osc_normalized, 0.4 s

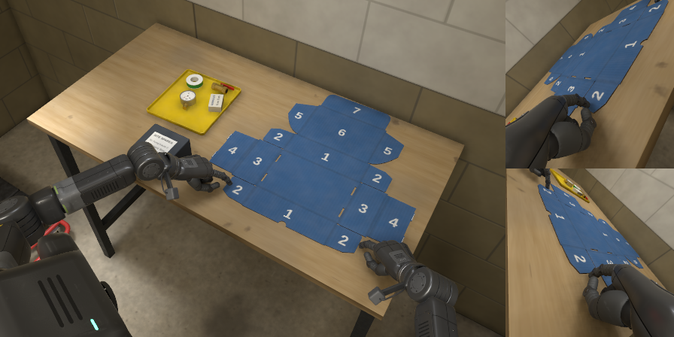R 617 -209 856, 14 16 -98, 66 72 21, 0, tips 33 78 95, 28 109 122, 5 40 64, -10 38 59, -22 38 54. L 583 266 860, 13 -7 -99, -86 48 -15, 0, tips 32 -78 94, 29 -113 119, 6 -40 64, -9 -38 59, -22 -37 55. Base. Camera 5 -254 1870, 54 35 -77, 54 -84 0

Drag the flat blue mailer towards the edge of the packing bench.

[-0.294, -0.010, -0.004, 0.000, 0.000, 0.000, 1.00, 0.000, 0.000, 0.000, 0.000, 0.000, 0.000, 0.000, 0.000, 0.000, 0.000, 0.000, 0.000, 0.000, 0.000, 0.000, -0.302, -0.009, 0.005, 0.000, 0.000, 0.000, 1.00, 0.000, 0.000, 0.000, 0.005, 0.013, 0.009, 0.000, 0.000, 0.000, 0.000, 0.000, 0.000, 0.000, 0.000, 0.000, 0.000, 0.000, 0.000]
